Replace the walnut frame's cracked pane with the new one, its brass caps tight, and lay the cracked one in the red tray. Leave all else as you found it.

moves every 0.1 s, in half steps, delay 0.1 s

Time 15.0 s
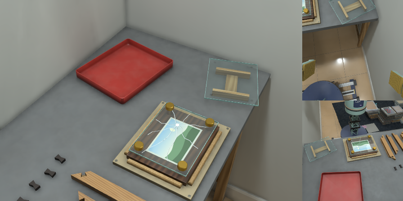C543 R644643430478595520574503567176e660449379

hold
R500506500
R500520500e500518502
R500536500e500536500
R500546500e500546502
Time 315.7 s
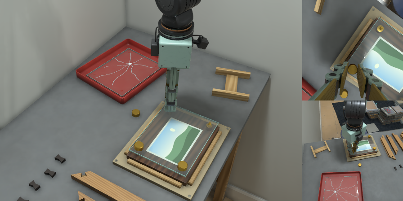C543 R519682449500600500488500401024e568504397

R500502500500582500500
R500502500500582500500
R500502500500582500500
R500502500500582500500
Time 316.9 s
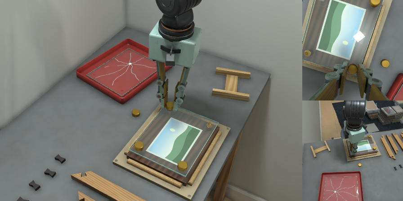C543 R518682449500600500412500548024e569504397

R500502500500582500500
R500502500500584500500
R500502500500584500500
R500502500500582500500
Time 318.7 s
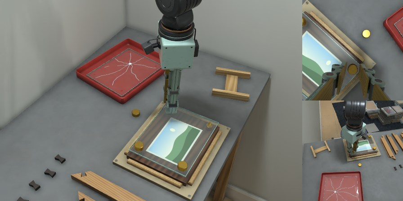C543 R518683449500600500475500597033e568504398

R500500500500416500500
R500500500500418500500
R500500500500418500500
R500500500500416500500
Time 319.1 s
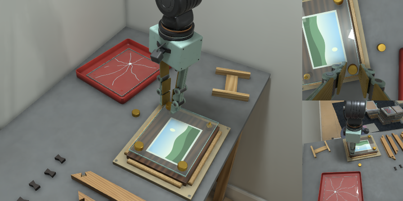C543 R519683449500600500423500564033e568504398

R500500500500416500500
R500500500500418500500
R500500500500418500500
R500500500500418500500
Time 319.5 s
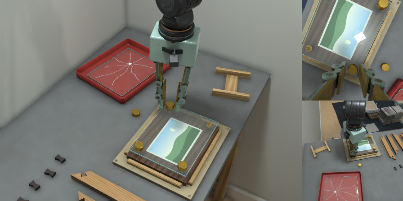C543 R518683449500600500400500507033e568504398

R500500500500418500500
R500500500500416498500
R500500500500416498500
R500500500500418500500
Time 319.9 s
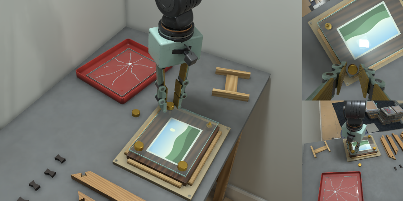C543 R518683448500600500415500447033e568504397

R500500500500418500500
R500500500500418500500
R500500500500418500500
R500500500500418500500
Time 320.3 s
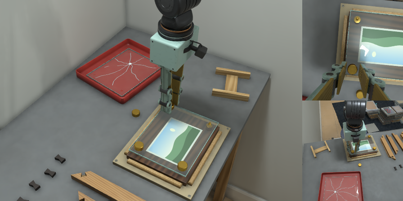C543 R518683448500600500454500411033e568504397

R500500500500418500500
R500500500500416500500
R500500500500416500500
R500500500500418500500
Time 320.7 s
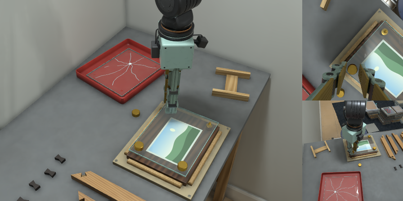C543 R519683449500600500523500403033e568504397

R500500500500418500500
R500500500500418500500
R500500500500418500500
R500500500500418500500
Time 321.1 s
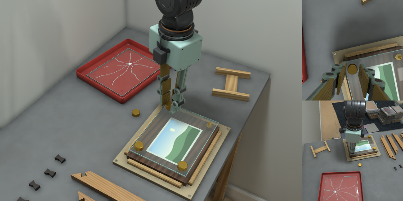C543 R518683448500600500575500434033e568504397

R500500500500418500500
R500500500500418500500
R500500500500416500500
R500500500500416500500
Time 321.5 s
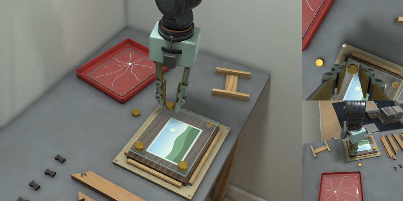C543 R519683448500600500599500490033e568504397

R500500500500418500500
R500500500500424500466
R500500500500452500500
hold
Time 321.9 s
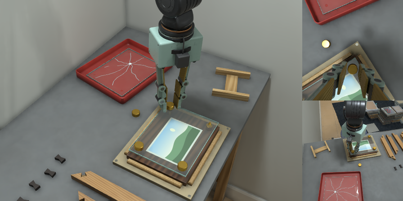C543 R519683448500600500591500541025e568504397

hold
hold
hold
R500500500500534500500
R500500500500568500500
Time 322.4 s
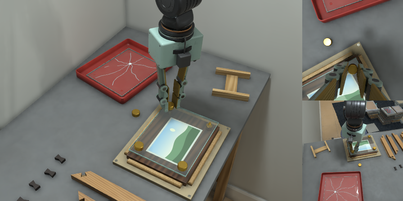C543 R519683448500600500591500541024e568504397

R500500500500582500500
R500500500500584500500
R500500500500584500500
R500500500500582500500
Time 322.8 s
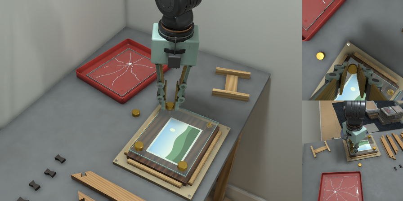C543 R518683448500600500598500478024e568504397

R500500500500582500500
R500500500500582500500
R500500500500582500500
R500500500500584500500
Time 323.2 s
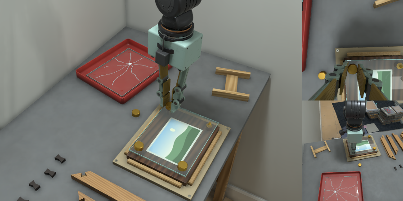C543 R518683448500600500567500426024e568504397

R502500500500584500500
R502500500500584500500
R502500500500582500500
R500500500500582500500
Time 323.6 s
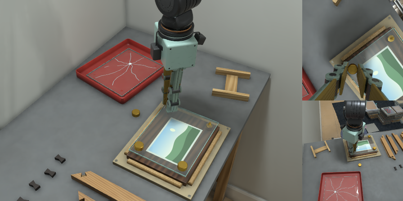C543 R518683449500600500518500402024e568504397

R500500500500582500500
R500500500500582500500
R502500500500584500500
R500500498500584500500
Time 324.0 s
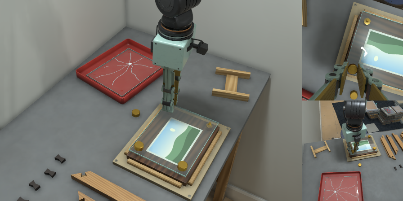C543 R518683449500600500458500409024e568504398

R500500498500582500500
R500500498500582500500
R500500500500584500500
R500500498500584500500
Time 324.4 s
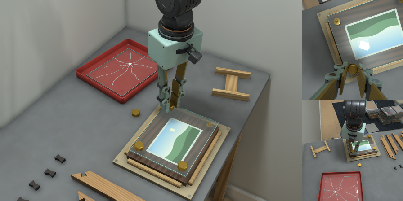C543 R518683449500600500409500458024e568504398

R500500498500582500500
R500500498500582500500
R500500498498582500500
R500500500500582500500
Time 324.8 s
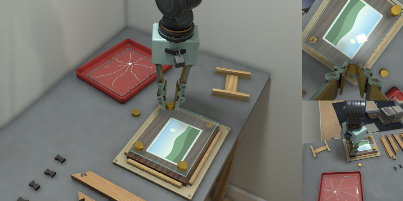C543 R518683449500600500401500511024e568504397

R500500500500584500500
R500500500500584500500
R500500500498582500500
R500500500500582500500
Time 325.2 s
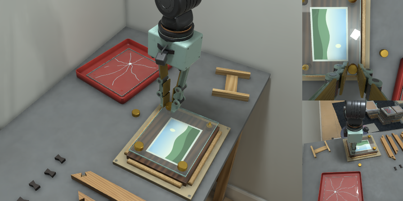C543 R519683449500600500426500567024e568504397

R500500500500582500500
R500500500500582500500
R500500500500582500500
R498500500500578500510
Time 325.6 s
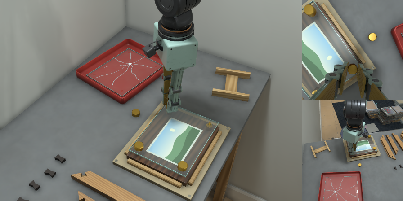C543 R519683449500600500486500599024e568504398

R498500500500548500509
R500500500500518500500
hold
hold
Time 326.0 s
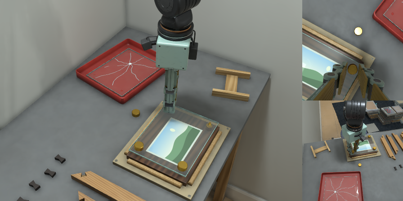C543 R518683448501600500516500599034e568504398

hold
R500500500500464502500
R500500500500430502500
R500500500500418500500
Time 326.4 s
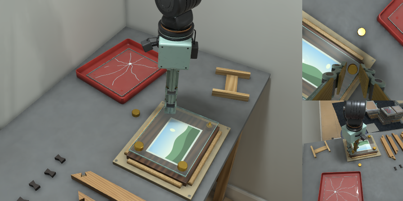C543 R519683449500600500498500600033e568504398

R498500500500416500500
R498500500500416500500
R500500500500416500500
R500500500500418500500
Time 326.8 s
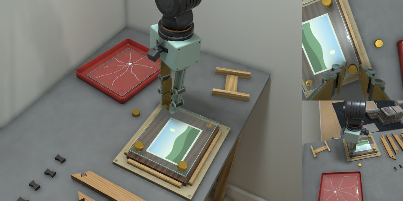C543 R518683449500600500440500580033e568504398

R500500500500418500500
R500500500500418500500
R500500500500416500500
R500500500500418500500
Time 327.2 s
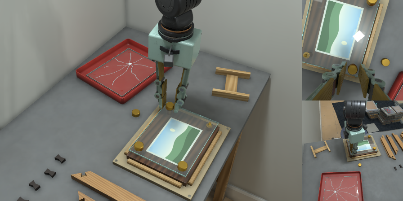C543 R518683448500600500403500522033e568504398

R500500500500418500500
R500500500500418500500
R500500500500418500500
R500500500500418500500
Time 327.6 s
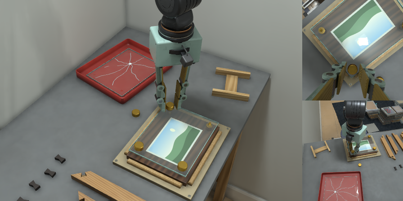C543 R518683448500600500405500469033e568504398

R500500500500416500500
R500500500500416500500
R500500500500418500500
R500500500500418500500
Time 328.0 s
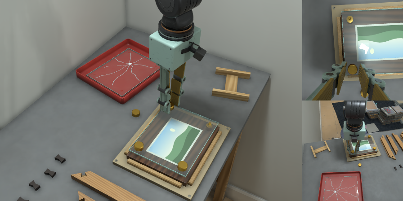C543 R518683448500600500447500415033e568504398

R500500500500418500500
R500500500500418500500
R500500500500418500500
R500500500500418500500
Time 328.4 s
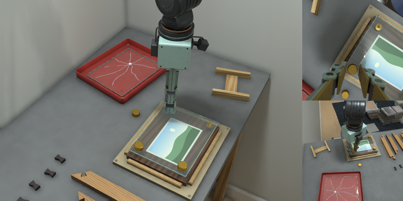C543 R518683448500600500507500400033e568504398

R500500500500418500500
R500500500500416500500
R500500500500416500500
R500500500500418500500
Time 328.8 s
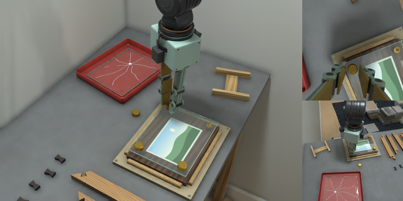C543 R518683448500600500558500418033e568504398

R500500500500418500500
R500500500500416500500
R500500500500416500500
R500500500500418500500
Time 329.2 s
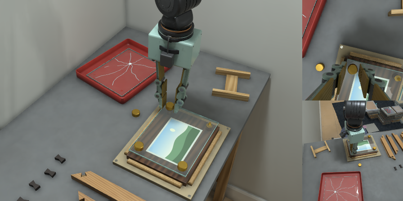C543 R518683448500600500595500468033e568504398

R500500500500418500500
R500500500500418500500
R500500500500424500466
R500500500500452500500
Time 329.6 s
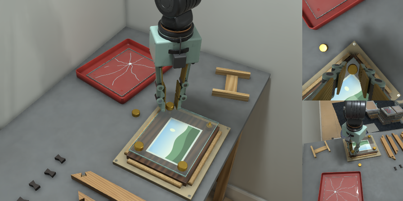C543 R518683448500600500594500534033e568504398

hold
R500500500500498500500
hold
hold
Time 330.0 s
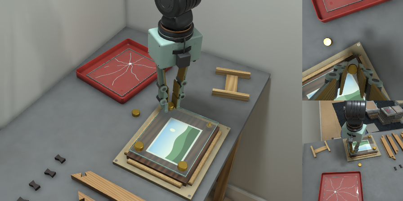C543 R518683448500600500591500541024e568504398

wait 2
R500500500500536500500
R500500500500570500500
R500500500500582500500
R500500500500582500500
